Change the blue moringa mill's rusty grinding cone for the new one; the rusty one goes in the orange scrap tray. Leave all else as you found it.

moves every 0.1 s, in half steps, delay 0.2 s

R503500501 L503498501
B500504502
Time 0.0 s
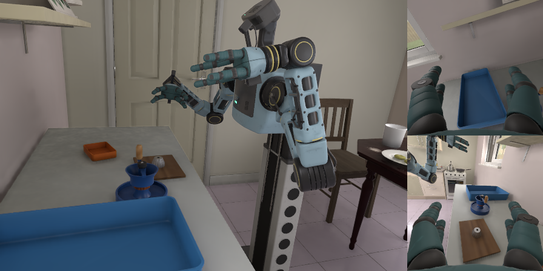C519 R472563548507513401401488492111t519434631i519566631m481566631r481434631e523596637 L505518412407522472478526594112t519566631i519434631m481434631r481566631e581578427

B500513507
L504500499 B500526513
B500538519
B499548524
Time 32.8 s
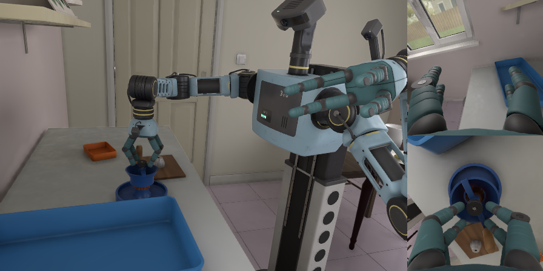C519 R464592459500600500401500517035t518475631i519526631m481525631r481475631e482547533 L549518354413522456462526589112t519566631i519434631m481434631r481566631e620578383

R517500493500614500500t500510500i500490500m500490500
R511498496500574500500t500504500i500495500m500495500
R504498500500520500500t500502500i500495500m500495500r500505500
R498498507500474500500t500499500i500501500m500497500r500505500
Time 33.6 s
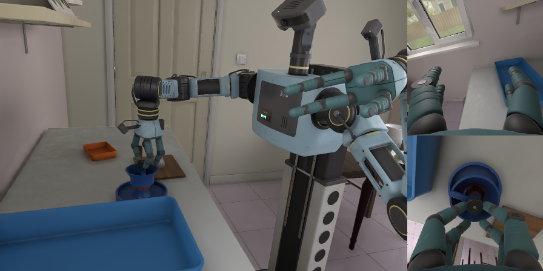C519 R467592458500600500428500569022t518480631i519519631m481514630r481485630e482549533 L549518354413522456462526589112t519566631i519434631m481434631r481566631e620578383

R475498508500350500500t500524488i500464478m500479486r500521486
R475498503500348500500t500522489i500466480m500481488r500519488
R477498496500348500500t500522490i500467481m500482489r500518489
R479498491500348500500t500521490i500468482e503488480
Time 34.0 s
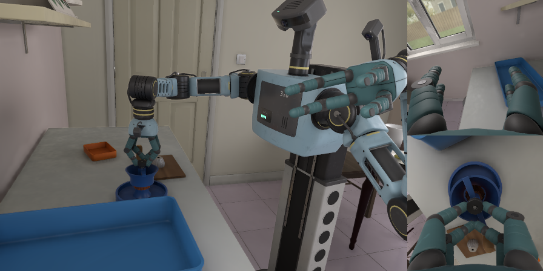C519 R463592460500600500401500490019t519482630i519517631m481504626r481494626e482547534 L549518354413522456462526589112t519566631i519434631m481434631r481566631e620578382

R482498486500348500500m500483489e505484479
R487496484498348501500t500521491m500483490r500517490
R492496480498348501500
R498498479500348500500
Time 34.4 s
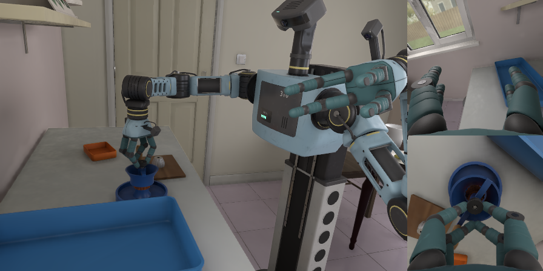C519 R460592457500600500446500416019t519482630i519517631m481504626r481494626e482546531 L549518354413522456462526589112t519566631i519434631m481434631r481566631e620578382

R505498479500348500500t500520491i500469483
R509498479500348500500e507490474
R514498482498348501500m500484490r500516490
R518496484498346501500
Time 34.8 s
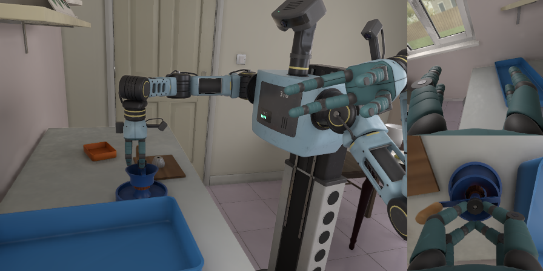C519 R459592453500600500532500405019t519482630i519518631m481505626r481494626e483545527 L549518354413522456462526589112t519566631i519434631m481434631r481566631e620578382

R522496489498348501500
R524494495500348500500
R526496501501348502500e500492504
R526496507501350502500
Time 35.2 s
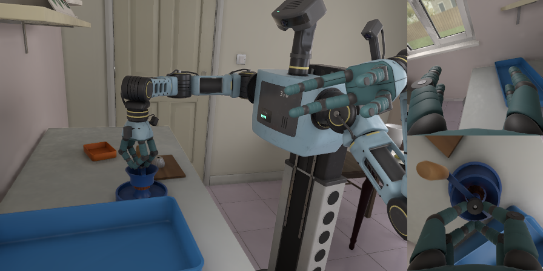C519 R462591450500600500594499467019t519482630i519518631m481505626r481494626e484544524 L549518354413522456462526589112t519566631i519434631m481434631r481566631e620578382

R521496511498360501500
R518498512499378498500
R511498511499418498500
R507500508500458500500
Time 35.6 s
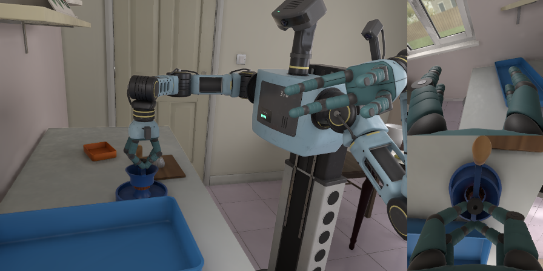C519 R466591451500600500587500550019t519482630i519518631m481505626r481494626e483543525 L549518354413522456462526589112t519566631i519434631m481434631r481566631e620578383

hold
hold
hold
R501476504
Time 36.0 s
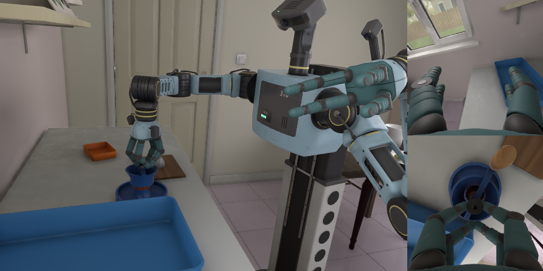C519 R467591452500600500570500571019t519482630i519518631m481505626r481494626e483544527 L549518354413522456462526589112t519566631i519434631m481434631r481566631e620578383

R501452504
R501434504i501468482
R502434506500504500500i501468483
R516442519500520500500t499520492i501468483e498472512
R532456539500538500500i501468483e493478537
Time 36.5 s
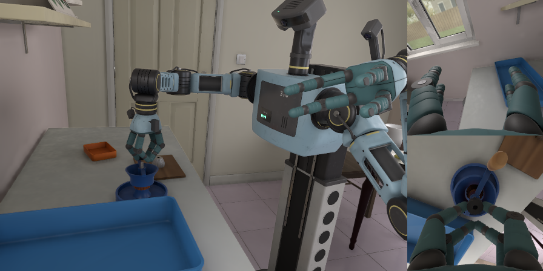C519 R467585452500600500570500571019t519482630i519518631m481505626r481494626e483541526 L549518354413522456462526589112t519566631i519434631m481434631r481566631e620578383

R548472556500550500500i501468482
R557488568500556500500i501469483r500516491
R560498571501558497500t500519492i501469483
R558508570501558497500i501469483
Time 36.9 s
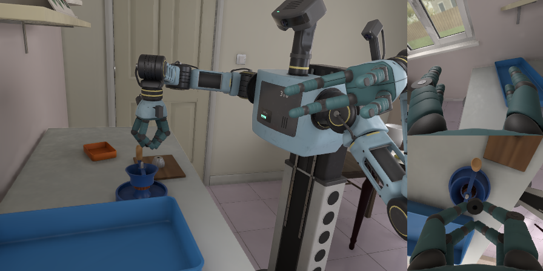C519 R471577456500600499581501558019t518482630i519518631m481505626r481494626e482537532 L549518354413522456462526589112t519566631i519434631m481434631r481566631e620578382

R554520565501558497500i501469483m500484491
R547534559501558497500i501469483
R539558551501558497500i501469483
R529578542501558497500i501469483
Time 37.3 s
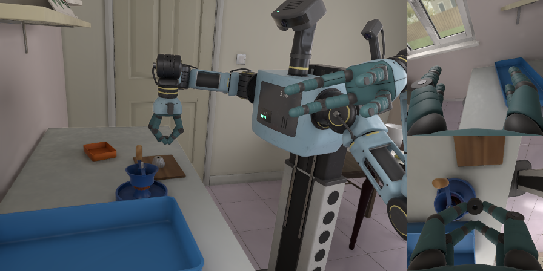C519 R481577468499600499596501528019t518482630i519518631m481505626r481494626e481539543 L549518355413522456462526589112t519566631i519434631m481434631r481566631e620578382

R521600532501558497500i501470484
R515612526502558499500e505540528
R511620523500558500500
R509620522500556500500
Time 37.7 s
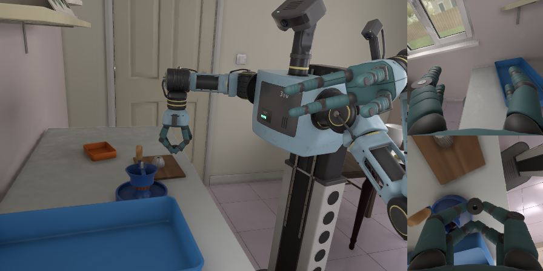C519 R486590475500600500600500493019t518482630i519518631m481504626r481494626e481545551 L549518355413522456462526589112t519566631i519434631m481434631r481566631e620578382

R508612520500550500500i501470484m500485491r500515491
R507600519500540500500
R507574512500526500500
R505546507t500514495i501477489m500489494r500511494
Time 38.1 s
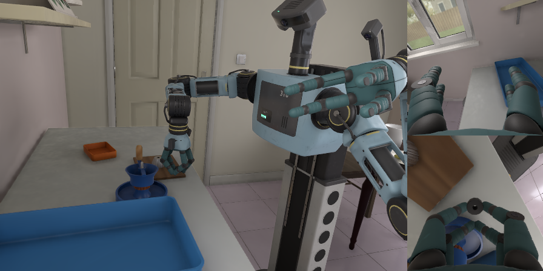C519 R488610478500600500592500461019t518482630i519518631m481504626r481494626e483553555 L549518355413522456462526589112t519566631i519434631m481434631r481566631e620578383

R501522504t500505498i500492497m500496498r500504498
R501508502t500499500i500501500m500501500r500499500
Rt500497500i500503500m500503500r500497500
Rt500495500i500505500m500505500r500495500
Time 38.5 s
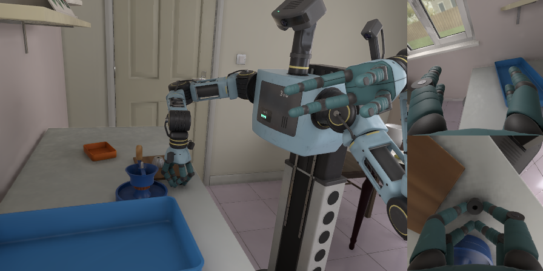C519 R489620479500600500587500451020t518482630i519518631m481505626r481493626e484557555 L549518355413522456462526589112t519566631i519434631m481434631r481566631e620578383

Rt500491500i500509500m500515502r500487502
Ri500510501m500516504r500486504
Rt501495501i500510501m500514504r500487504
Rm500509503
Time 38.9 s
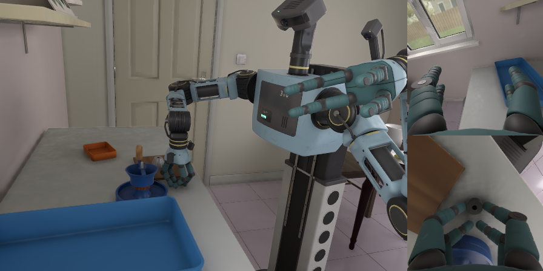C519 R488620479500600500587500451029t518476630i519522630m481511627r481488627e484557555 L549518355413522456462526589112t519566631i519434631m481434631r481566631e620578383

Rt500502500i500506500r500495501
Ri500504500m500503500
Ri500501500m500503500r500497500
Rt500501500i500496500
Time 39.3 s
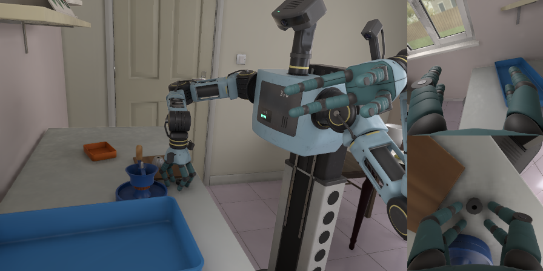C519 R489620479500600500587500451042t519471631i519530631m481524631r481476631e484557555 L549518355413522456462526589112t519566631i519434631m481434631r481566631e620578383

Ri500495500m500503500r500497500
Ri500495500
R499478503500508500500t500487500i500510500m500514500r500485500
R498438501499520498500t500475500i500526499m500525500r500475500
R497408499500540496500t500466500i500536499m500534500r500466500
R494402496503560492500t500473500i500529499m500528500r500472500
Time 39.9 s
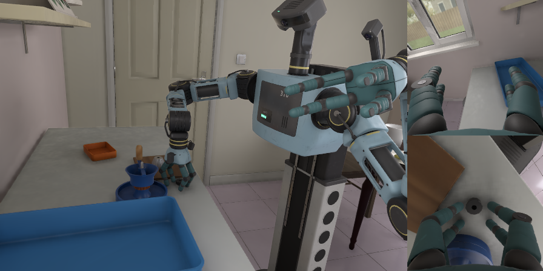C519 R489620479500600500587500450043t518471631i519530631m481530631r481470631e483557555 L549518354413522456462526589112t519566631i519434631m481434631r481566631e620578383

R493410494505574490500t500484499e492464486
R491416493505582490500m500508499
R491420493505584490500i500502500
R491420495505584490500
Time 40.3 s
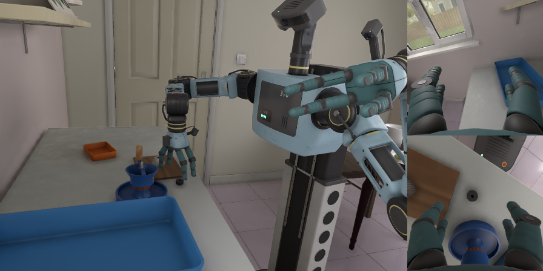C519 R488604479504600501567498426111t518436631i519564631m481563631r481436632e482552555 L549518355413522456462526589112t519566631i519434631m481434631r481566631e620578383

R491422495504582488500
R491422495504582488500
R487428490502582488500
R483440485500584489500
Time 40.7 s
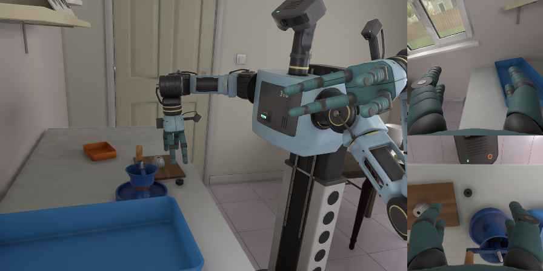C519 R486591477510599500524497403111t518434631i519567631m481566631r481434631e482547553 L549518354413522456462526589112t519566631i519434631m481434631r481566631e620578382

R479452478498584490500e497478493
R473464474496584491500
R466476468494584491500
R462486463493584492500
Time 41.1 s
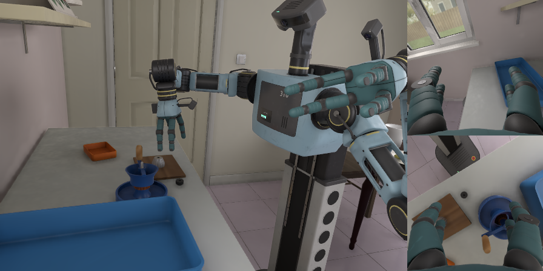C519 R483580474516599494474498403111t518434631i519567631m481566631r481434631e481543552 L549518355413522456462526589112t519566631i519434631m481434631r481566631e620578382

R459492460491582493500
R458498459491582493500
R457500457491584495500
R457500457491584495500e500496485
